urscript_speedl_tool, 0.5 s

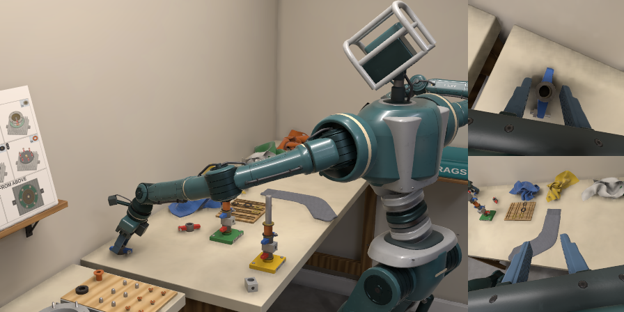R 485 458 2023, -81 57 12, 15 1 99, 43. L -352 759 1586, -48 86 15, 29 -1 96, 43. Base. Camera 1605, 0 29 96, 100 0 0

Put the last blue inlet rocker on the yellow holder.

speedl(in_tool([0.000, 0.000, 0.000, 0.00, 0.00, 0.00]), a=5) # right
rq_move(155) # right
speedl(in_tool([-0.005, -0.001, 0.009, 0.00, 0.00, 0.00]), a=5) # left
rq_move(199) # left
set_base([0.000, 0.000, 0.000])
